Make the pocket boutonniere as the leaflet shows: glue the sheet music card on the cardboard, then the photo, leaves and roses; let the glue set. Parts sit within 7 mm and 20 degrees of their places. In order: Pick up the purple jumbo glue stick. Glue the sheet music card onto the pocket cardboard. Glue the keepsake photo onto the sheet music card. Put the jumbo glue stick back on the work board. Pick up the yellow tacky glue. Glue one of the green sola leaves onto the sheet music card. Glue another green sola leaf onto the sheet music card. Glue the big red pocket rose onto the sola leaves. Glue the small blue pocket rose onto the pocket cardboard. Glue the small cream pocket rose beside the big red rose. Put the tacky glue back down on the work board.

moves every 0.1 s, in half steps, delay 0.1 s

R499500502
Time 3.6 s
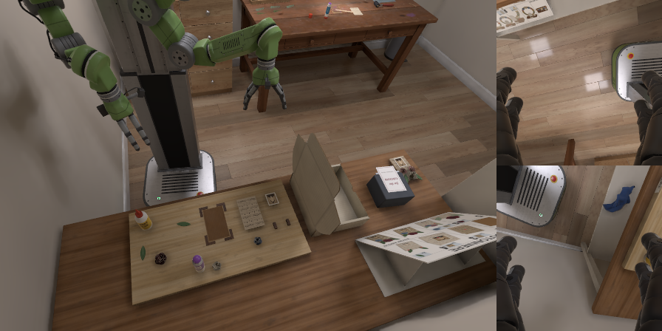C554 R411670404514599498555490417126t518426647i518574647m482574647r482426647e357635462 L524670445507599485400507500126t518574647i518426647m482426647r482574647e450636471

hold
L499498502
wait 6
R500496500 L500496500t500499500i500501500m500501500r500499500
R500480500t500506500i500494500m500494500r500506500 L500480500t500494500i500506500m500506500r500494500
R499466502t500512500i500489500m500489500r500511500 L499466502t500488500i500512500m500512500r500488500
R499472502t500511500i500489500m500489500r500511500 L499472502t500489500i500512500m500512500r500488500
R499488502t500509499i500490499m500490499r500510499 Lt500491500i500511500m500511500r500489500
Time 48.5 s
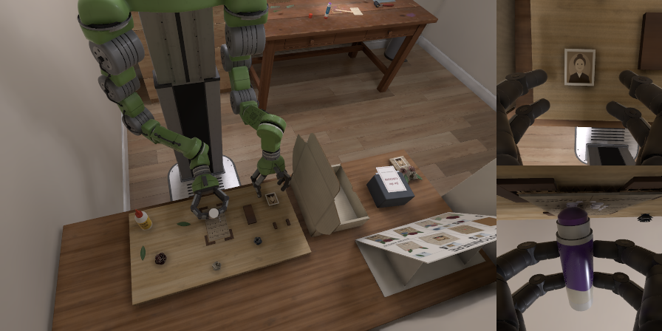C554 R480706343530528409595500532024t518478630i518518629m482519629r482480629e399697443 L531709374509595471404501472070t518548646i518461640m482461641r482537639e504681459

R482444481481488549500 L502506491512500504500t500491491i500503495m500503494r500498496
R471460472473482578500 L502504491512500504500t500492490
R465472467467480594500 L502504491512500504500t500496494
R465474464466478599500 L503506493513500503500t500497495
R467476465469478598500 L502506491513500503500t500498496
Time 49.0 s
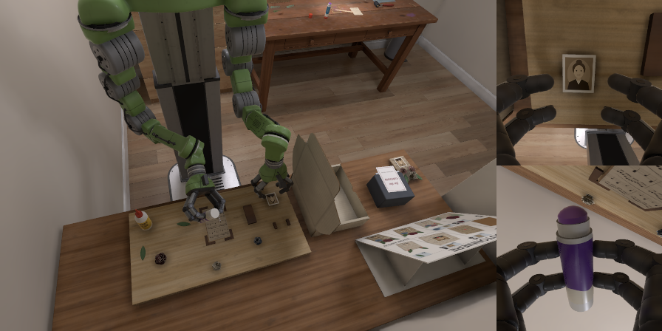C554 R476696336528526408577551538024t518477630i518518629m482519629r482480629e401695443 L531711371505598482404500472050t518534635i518468631m482468631r482531631e506677451

R467476465469480598500 L502506491512500504500t500498499i500502500m500502500r500498500
R465476467469480598500t500506497i500488494 L502506491512500504500t500500502i500503499m500503499r500498499
R464476465469480601500 L502506491513500503500t500499499i500499500m500500501r500501500
R465474464471482603500 L502506491513500503500i500499500m500499500r500501500
R467476465472482601500 L502508491512500504500
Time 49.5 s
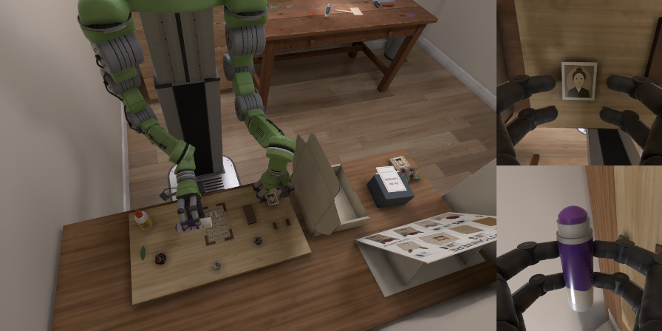C554 R467690326524523406500597524024t518478630i518518629m482519629r482480629e403693442 L532713369502600494404500473046t518533633i518470630m482470630r482530630e509673443

R467476465473482599500e507494495 L502512494e505488484
R465476467474484602500 L500518500
R465476467474484602500 L500522503
R465476467476484602500 L499522504
R465476464478486603500 L499514502
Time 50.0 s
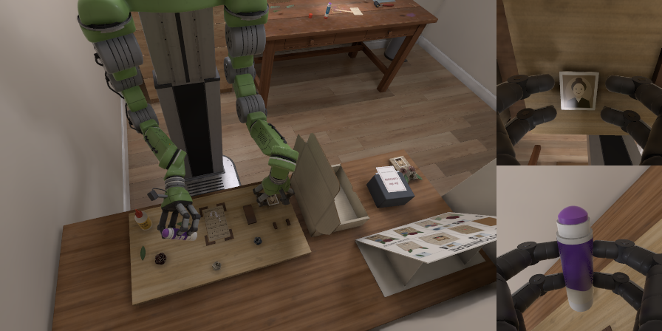C554 R458684316519520404421561497024t518478630i518518629m482519629r482480629e406690440 L532717368500600500404500473047t518532631i518469630m482469631r482531630e510672439

R468476466479488596500
R480486481485492563500
R491492495
hold
hold
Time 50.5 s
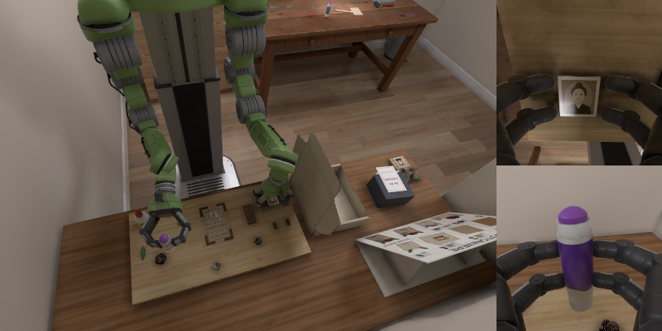C554 R452680310516517403401500484024t518478630i518518629m482519629r482480629e407687437 L532719367500600500404500473047t518532631i518469630m482469631r482531630e510673440

R499500502
hold
Lt500495499i500505500m500506500r500495500
Lt500490499i500510500m500510500r500490500
Lt500498499i500504499m500504499r500496499
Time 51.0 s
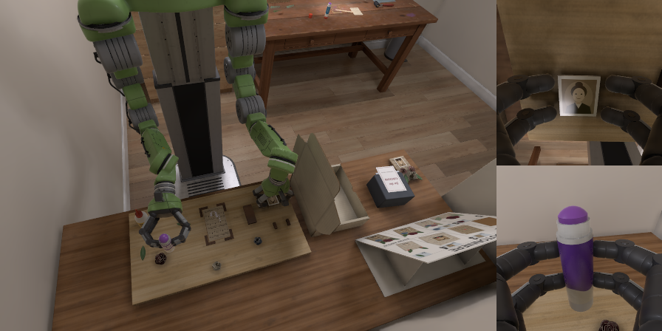C554 R452680310516517403401500484024t518478630i518518629m482519629r482480629e407687437 L532719367500600500404500473045t518531631i518470630m482470631r482530630e510673440

Lt500498499i500506498m500506498r500494498
Lm500504498
Lt500497500m500505499
hold
hold
L494492501t500498499
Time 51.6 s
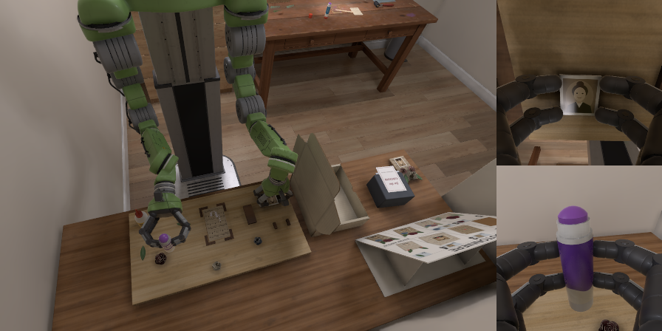C554 R452680310516517403401500484024t518478630i518518629m482519629r482480629e407687437 L532719367500600499404500473034t518526630i518476629m482476630r482525630e510673440

L486476499
Re500502500 L462470490r500496499e491476492
L431482480
L408496474
L402500472
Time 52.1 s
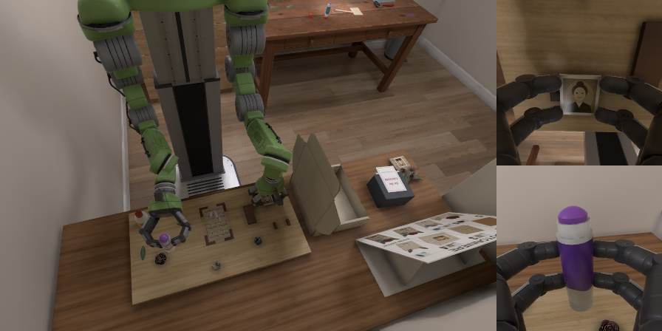C554 R452680310516517403401500484024t518478630i518518629m482519629r482480629e407687437 L525715365500600500404500473034t518526630i518476630m482476630r482525630e508670439

L402500472502500501500
L402500472
L402500472
L402500472
L402500472
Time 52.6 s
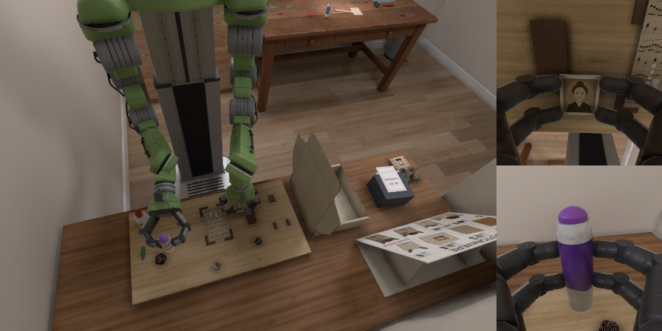C554 R452680310516517403401500484024t518478630i518518629m482519629r482480629e407687437 L499716357500600501404501472034t518526630i518476630m482476630r482525630e501670432

L403502473
R500498503500498500500 L425500478
L462498490
L490498500
hold
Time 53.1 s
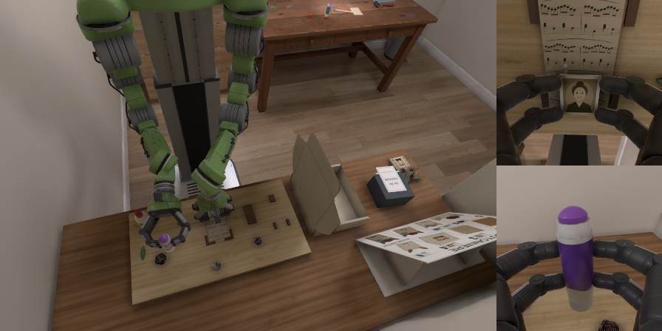C554 R452680310516517403401501483024t518478630i518518629m482519629r482480629e407687437 L479716351501600501404501473034t518526630i518476630m482476630r482524630e494669425

hold
hold
Lm500503498
L502498501
hold
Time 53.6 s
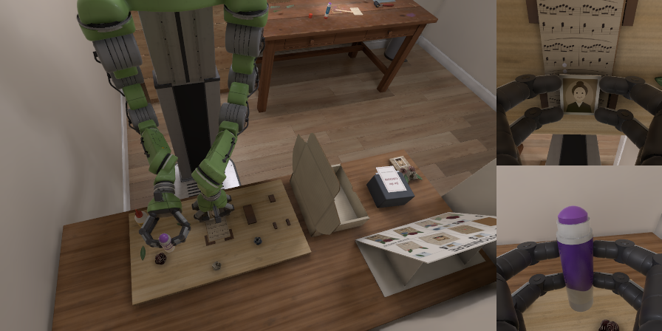C554 R452680310516517403401500483024t518478630i518518629m482519629r482480629e407687437 L479716351500600500404500473034t518526630i518476630m482476630r482524630e494670425

hold
Ri500489495
hold
L500500503
L502508501
L502514501498498499500
L502516501
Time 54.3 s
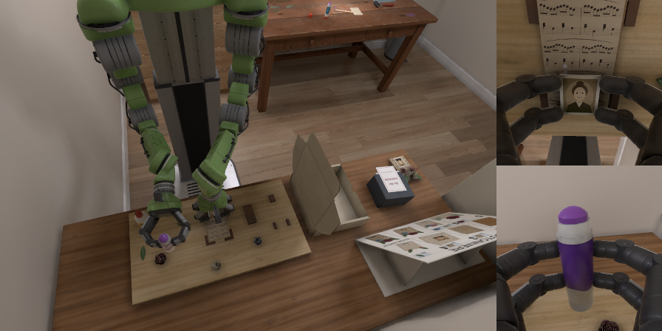C554 R452680310516517403401500483024t518478630i518518629m482519629r482480629e407687437 L480717351500600500404500472034t518526630i518476629m482476630r482524630e494670425

L500514503
Lr500496498
hold
hold
L500500503
hold
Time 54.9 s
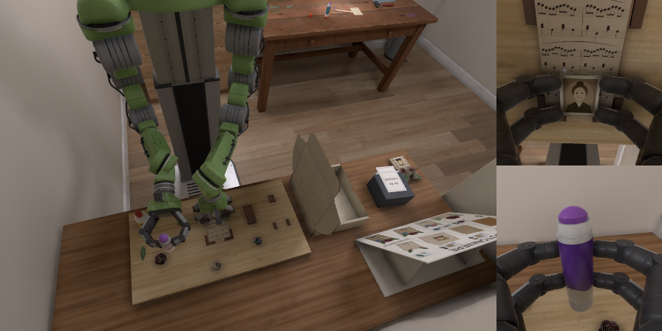C554 R452680310516517403401500483024t518478630i518518629m482519629r482480629e407687437 L480719351500600500404500472034t518526630i518476630m482476630r482524630e494672426

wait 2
Lt500499500i500502500m500502499r500498499
Lt500499500i500501500m500501500r500499500
Lt500501500i500499500m500499500r500501500
L499500502t500502500i500498500m500498500r500502500
Lt500503500i500497500m500497500r500503500
Lt500504500i500496500m500496500r500504500
L500498503
hold
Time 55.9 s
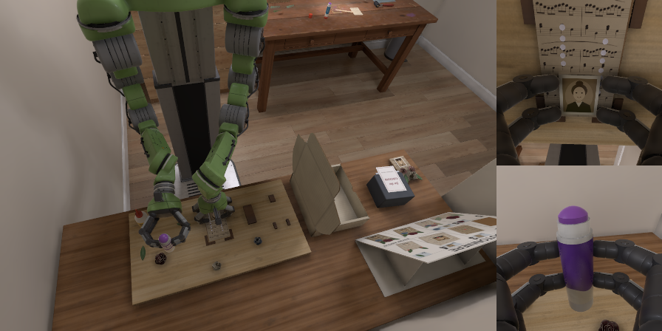C554 R452680310516517403401500483024t518478630i518518629m482519629r482480629e407687437 L479720351500600500404500472039t518529630i518473630m482473630r482527630e494672426

Lm500498500
hold
L505484504497502500500i500499501r500501501
L512458504492504501500
L522438508483506499500t500499501m500500501
L537436512473512499500
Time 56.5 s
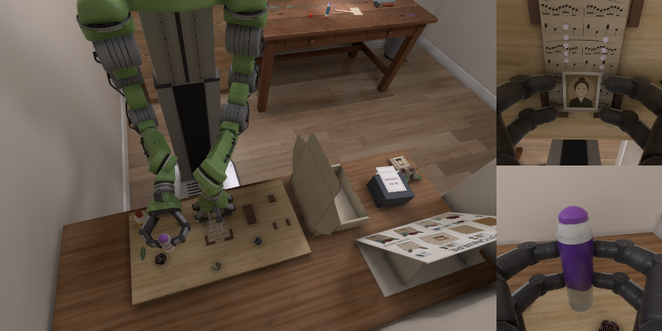C554 R452680310516517403401500483024t518478630i518518629m482519629r482480629e407687437 L480716351500600497404499473044t518531630i518471630m482470630r482530631e495671427

L547438515467514496500
L550440515464514494500
R513514493499504502500 L548440513464514494500
R533540478494508501500 L548442513465514492500
R551562466491510498500 L548442513464514491500
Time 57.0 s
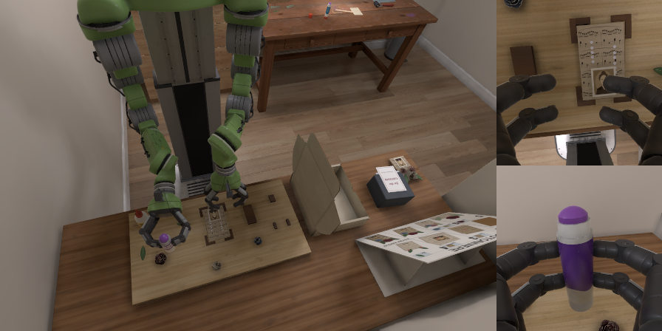C554 R453681309516517403401500484024t518478630i518518629m482519629r482480629e408687437 L492700354501595468401496485043t518530631i518470631m482470631r482530631e499674442

R557570461491510498500 L550444512464514491500
R553568466490508500500 L540454512471510492500
R544564474490506500500
R528560484496504499500 L503494503
R513550493498502499500
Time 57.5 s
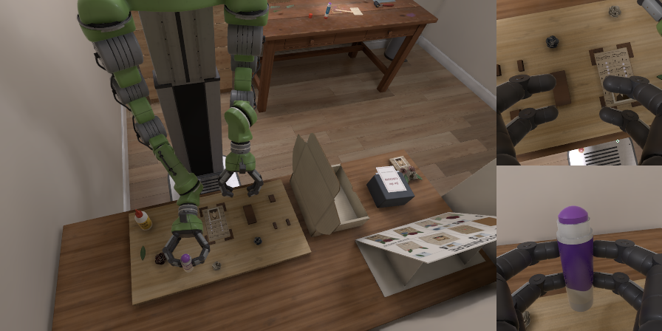C554 R465698300508509401400500492024t518478630i518518629m482519629r482480629e416693425 L502687355503583445400500495043t518530631i518470631m482470631r482530631e502678454

R501538498
R497528503
R497518503
hold
hold
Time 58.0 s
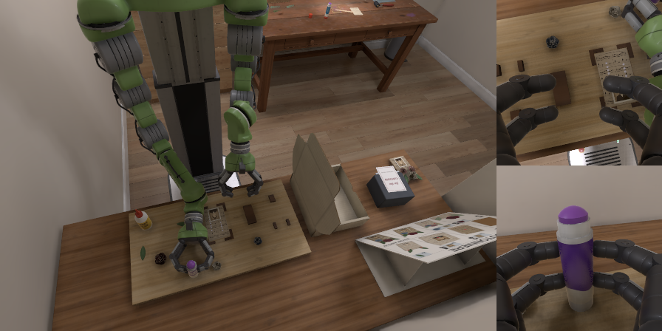C554 R467707299507508401400500493024t518478630i518518629m482519629r482480629e417694423 L502687355503584445400500495043t518530631i518470631m482470631r482530631e502678454

hold
hold
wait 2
L500498500
hold
hold
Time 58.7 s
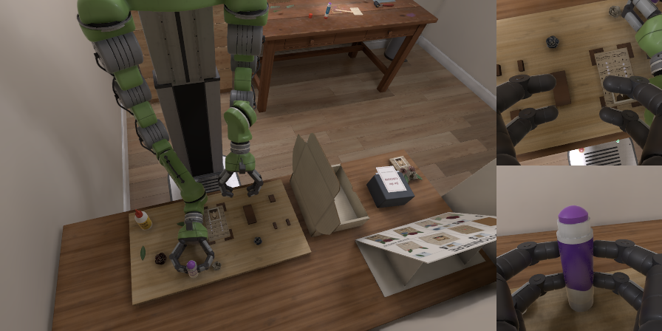C554 R467707299507508401400500493024t518478630i518518630m482519629r482480629e417694423 L502687355503584445400500495043t518530631i518470631m482470631r482530631e502678454

hold
Rt500503499i500494498m500493498r500508497 Lt500504503i500495504m500495504r500505504
Rt500501500i500499500m500499500r500501500 Lt500506504i500494505m500494505r500506505
Rt500499500i500501500m500501500r500499500 Lt500505503
Rt500498500r500499500
Rt500497499i500501499m500501499r500499499
Rt500497500i500502500m500502500r500498500
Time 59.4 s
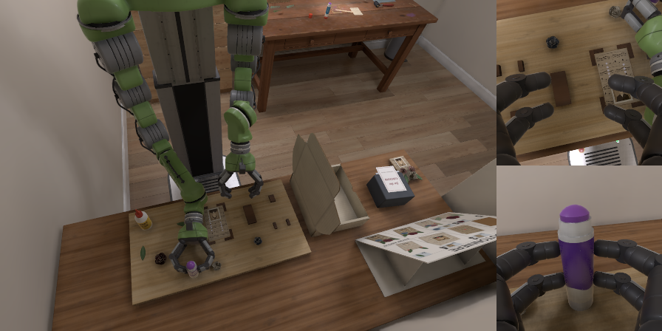C554 R467707299507508401400500493028t518476630i518520630m482521630r482478630e417694423 L502687355503584445400500495054t518535635i518465635m482465636r482535636e502678454

Rt500492501i500511500m500510500r500491500
Ri500512501m500511501r500490502
Ri500509500m500508501r500493501
Ri500504500
R499496514
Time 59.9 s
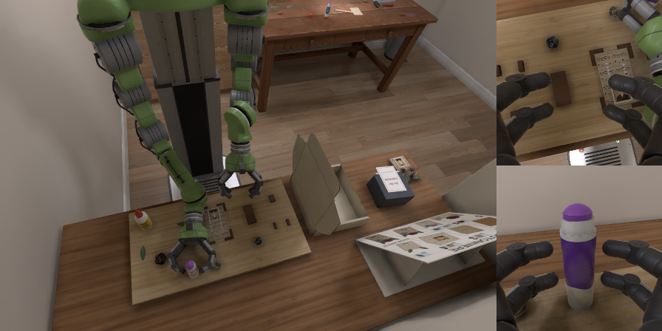C554 R467707299507508401400500493047t518468631i518531631m482531631r482469631e417694423 L502687355503584445400500495055t518535635i518464636m482464636r482536636e502678454

R498492534
R496480556t500501500
R495464566
R494442562506500502500
R495418545516498505500
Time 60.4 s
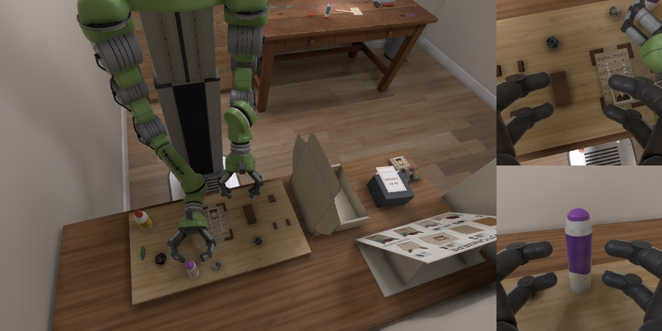C554 R466704309507508401400500493048t518468631i518532630m482532631r482468631e413695430 L502687355503584445400500495055t518535635i518464636m482464636r482536636e502678454

R497400526528496507500
R501392508536492509500
R501386498541488510500 L476504501492502501500
R503384497542486511500 L436514502480506502500
R501382498542486511500 L405520506469508503500
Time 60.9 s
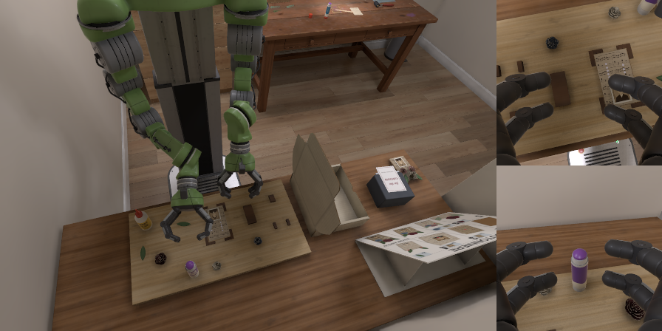C554 R466680314511533406401496487048t518468631i518532630m482532631r482468631e413685430 L500688355503583444400500495055t518535635i518464636m482464636r482536636e502678454

R500384500542484511500 L394522507466510503500
R498386499544484510500 L391522507466510503500
R500386497543482507500 L394524504466508503500
R501386496543482507500e538378399 L394524504463508504500
R498386496542480506500e532374397 L392524503463508504500
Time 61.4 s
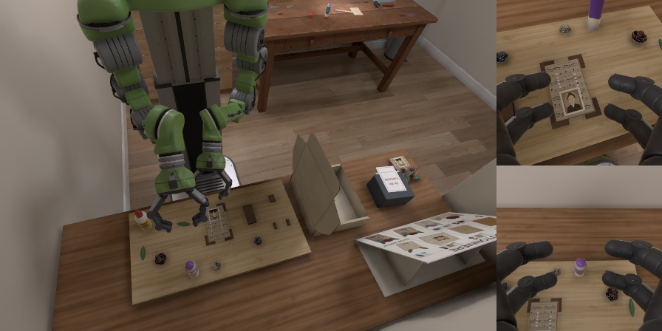C554 R466652314518565427404495472048t518468631i518532630m482532631r482468631e425662409 L474693355497564424400498502055t518535635i518464636m482464636r482536636e503687466

R500410500533484504500e518392424 L392522503463510504500
R499452502517492501500e506438464 L392522503465508502500e507514503
R499488504 L391524507465508502500
L390522506465508502500
L391524504463508501500
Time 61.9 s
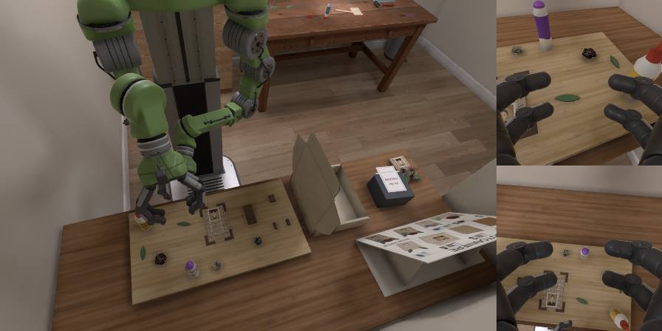C554 R467635313523581445408500461048t518468631i518532630m482532631r482468631e429642394 L447698355491538408400498509055t518535635i518464636m482464636r482536636e505692467

L392524503463506501500
L415518503472506500500
L455508502486504501500
hold
hold
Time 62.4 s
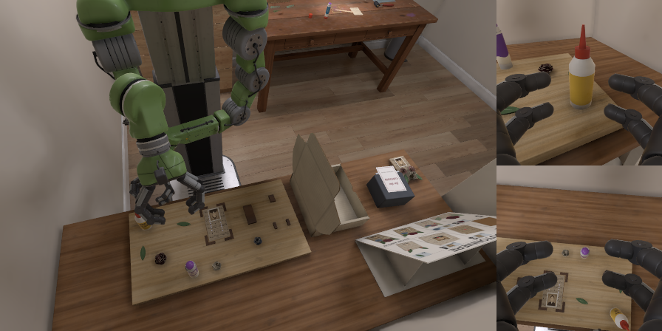C554 R466635313523580445408500461048t518468631i518532630m482532631r482468631e429642394 L424703355487514402401500513055t518535635i518464636m482464636r482536636e497695460

hold
hold
Rt500502500i500497500m500497500r500503500 L495510481493500499500
Rt500508500i500492500m500491500r500508500 L492520460486500501500
Rt500511500i500489500m500489500r500511500 L489522453486500501500
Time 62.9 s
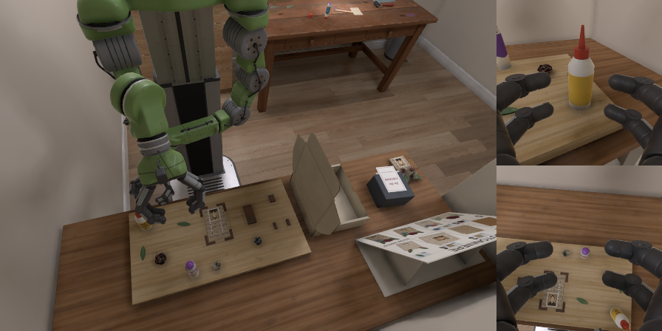C554 R467635314523580445408500461047t518469631i518531630m482531631r482469631e429642394 L424703354486512402401500514055t518535635i518464636m482464636r482536636e496696460

Rt500505500i500495500m500495500r500505500 L491516457490500502500
Rt500502500i500495500m500495500r500505500 L493508464494500501500
Ri500497500r500503500 L496504471
Rt500501500 L497502472
Ri500499500m500499500r500501500 L497500475
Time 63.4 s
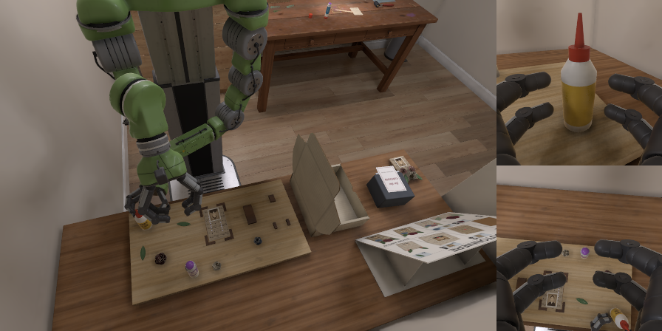C554 R466635314523580445408500461029t518477631i518522631m482521631r482478631e429642394 L422707343487504401401501513055t518535635i518464636m482464636r482536636e490696454

Rt500502499i500495498m500495498r500505498 L499498486
Rt500502500i500499500m500500499r500501500 L501498496
Rt500503499i500496499m500497499r500504499
Rt500501500i500502501m500502501r500498501
hold
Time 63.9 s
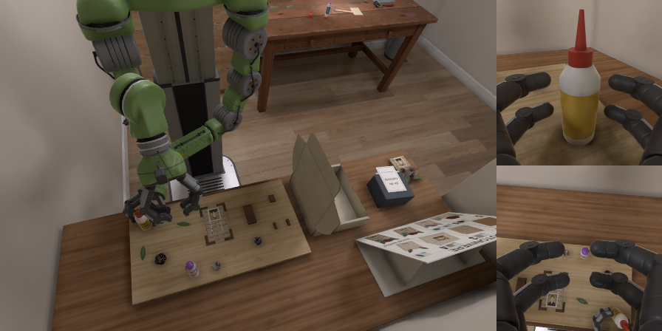C554 R466635314523580445408500461022t518480630i518518630m482518630r482482630e429642394 L422707339486505401401500514055t518535635i518464636m482464636r482536636e488695452

hold
L500498503
R502498504 L499498504
hold
hold
hold
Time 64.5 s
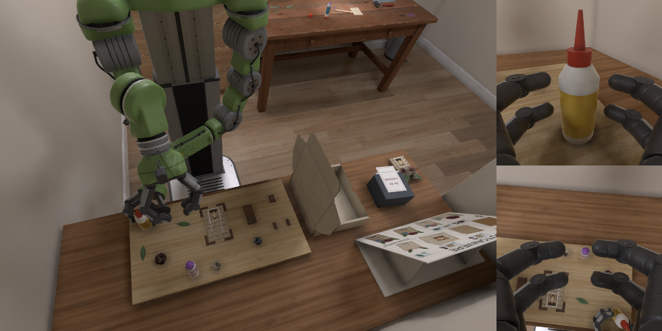C554 R467635314523580445408500461024t518480630i518520630m482519631r482480631e429642394 L422707339486505401401500514055t518535635i518464636m482464636r482536636e488695452

Lt500493496i500505495m500505495r500495495
Lt500487496i500511495m500511495r500489495
Li500511496m500511496r500489496
Lt500494499i500510499m500509499r500490499
Lt500505502i500501499m500506499
Lt500495500i500502499m500502499r500499499
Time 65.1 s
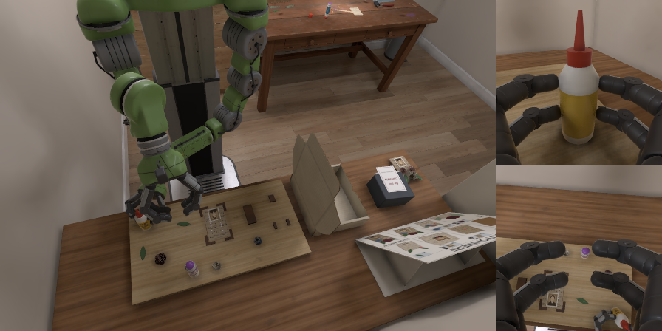C554 R467635314523580445408500461024t518480630i518520630m482519631r482480631e429642394 L422707339486505401401500514034t518524631i518474631m482475631r482525631e488695452

Lt500488497i500505497m500505497r500495497
Lt500485495i500510496m500510495r500490495
Li500513495m500513494r500489495
L502498501499500502500i500514494
L504482501499500504500
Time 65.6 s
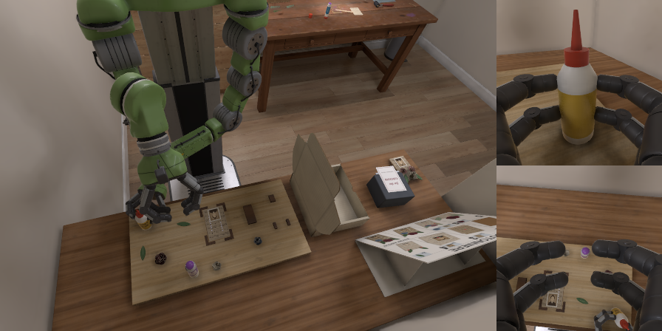C554 R467635314523580445408500461024t518480630i518520630m482519631r482480631e429642394 L422707339486505401401500514031t518521632i518474631m482475631r482523630e488695452

L507454501501500508500i500513495
L518442500507496529500
L537458499513490560500m500512496r500491497
L552478496516486582500
L558490495516484591500
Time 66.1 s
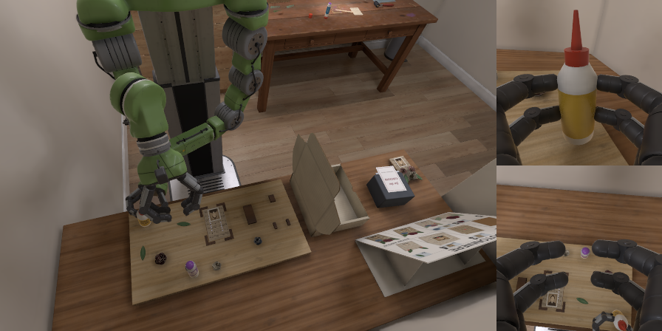C554 R467635314523580445408500461024t518480630i518520630m482519631r482480631e429642394 L426699339488506401403478510031t518521632i518474631m482475630r482523630e490695453

L559492494515482592500
L559492494514480594500
L558492495511478594500
L558494495510478593500
L558494495510476593500
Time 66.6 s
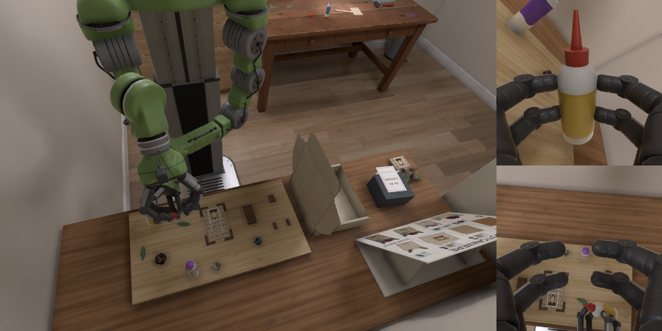C554 R467635314523580445408500461024t518480630i518520630m482519631r482480631e429642394 L441697337496513401451413490031t518521632i518474631m482475631r482522630e495696456

L559494494507476593500
L559494494505474592500
L558494495504472591500
L556492494502470592500
L556492494500470592500
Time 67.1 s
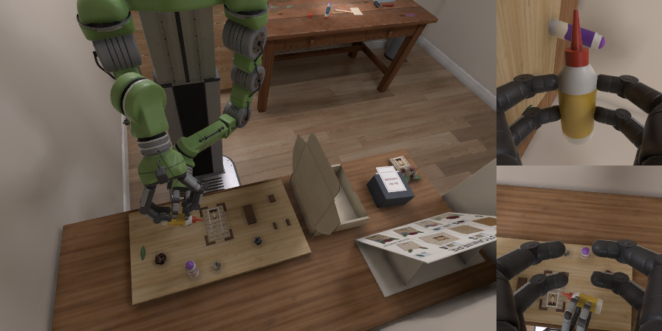C554 R467635314523580445408500461024t518480630i518520630m482519631r482480631e429642394 L456696335504519402534407483031t518521632i518474631m482475631r482522630e498697458

L558492495498468591500
L558492495497468590500
L558492493495468589500
L558494493492466589500
L547506497495472573500
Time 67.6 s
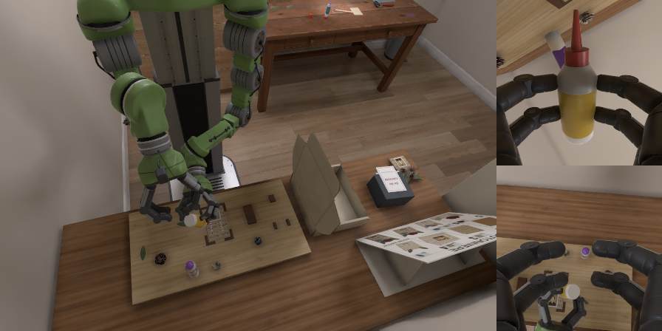C554 R467635314523580445408500461024t518480630i518520630m482519631r482480631e429642394 L472694333513525404593463503031t518521632i518474631m482475631r482522630e500697459

L528522500496482546500
L512526502496490520500t500489494m500512495r500492497
L504516501498496506500
hold
L500498503
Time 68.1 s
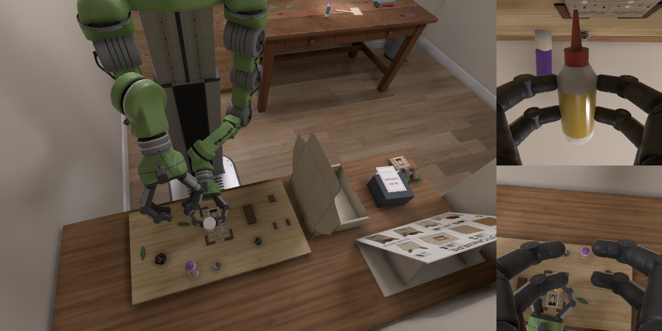C554 R467635314523580445408500461024t518480630i518520630m482519631r482480631e429642394 L479699332517527405598500518031t518521632i518474631m482475631r482522630e500698460

hold
L502504504
L506514502
L508518499
L507510495
L505502491
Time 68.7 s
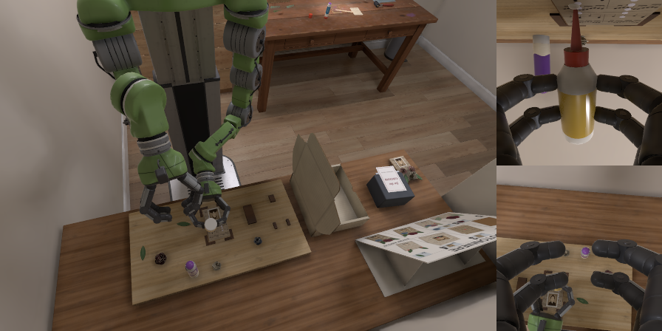C554 R467635314523580445408500461024t518480630i518520630m482519631r482480631e429642394 L480701332517527405598500518031t518521632i518474631m482475631r482522630e501698461

L504502488
L505496478
L506488467
L505488468
L501500483
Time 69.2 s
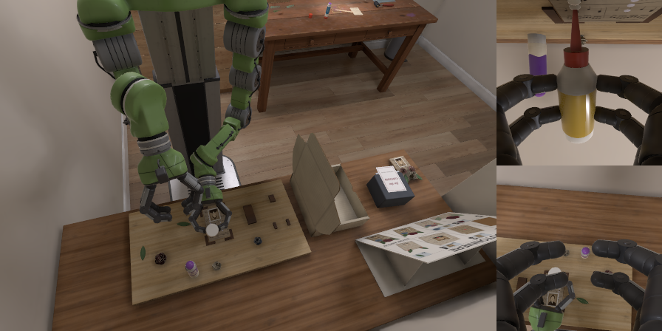C554 R467635314523580445408500461024t518480630i518520630m482519631r482480631e429642394 L481701327517527405598500518031t518521632i518474631m482475631r482523631e499698457

L498510496
L498506496
L499502492
L499500486i500513494r500493498
L508496493
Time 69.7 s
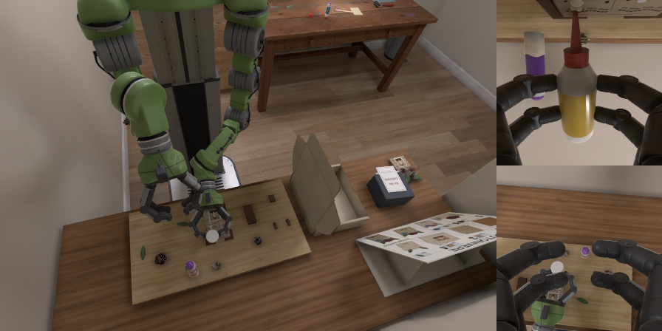C554 R467635314523580445408500461024t518480630i518520630m482519631r482480631e429642394 L481701324517527405598500518031t518521632i518474630m482475631r482522631e498698454

L527488511
L533488519
L521500515
R501498506500500500500 L509508508
L507506503
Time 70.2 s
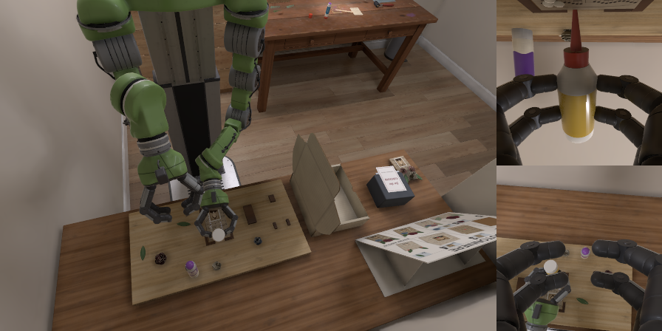C554 R467635314523580445408500461024t518480630i518520630m482519631r482480631e429642394 L486700325517527405598500517031t518521632i518474630m482475631r482523631e500698456

L510502503
L513500506
L523496506
L539488506
L539488503
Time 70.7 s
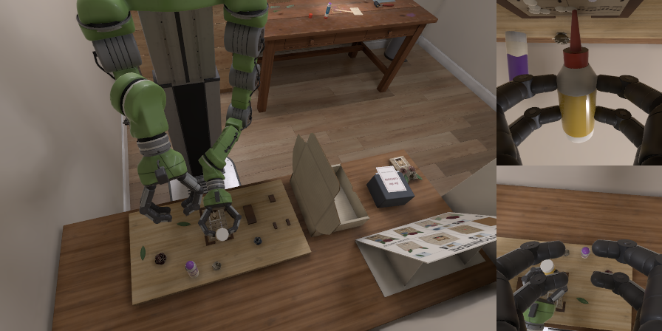C554 R467635314523581445408500461024t518480630i518520630m482519631r482480631e429642394 L489701325517527405598500518031t518521632i518474630m482475631r482523631e500698458

L522500502
L505508504
L495506509
L490500512
L489500514
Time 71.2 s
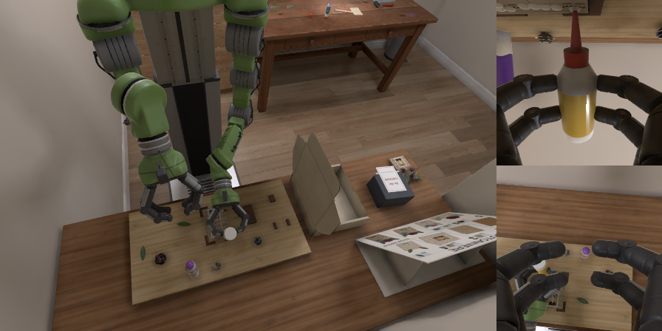C554 R467635314523581445408500461024t518480630i518520630m482519631r482480631e429642394 L494701326517527405598500518031t518521632i518474630m482475631r482523631e501698460

L488496521
L486488533
L486488533
L490502518
L497510507
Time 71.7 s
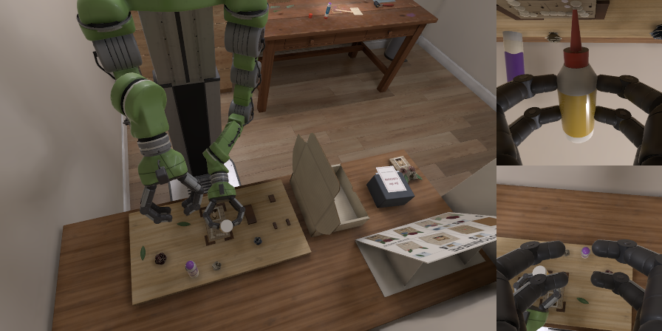C554 R467635314523581445408500461024t518480630i518520630m482519631r482480631e429642394 L491700332517527405598500518031t518521632i518474630m482475631r482523631e502698464

L498508509
L496500515
L496500517
L496488515
L498466509
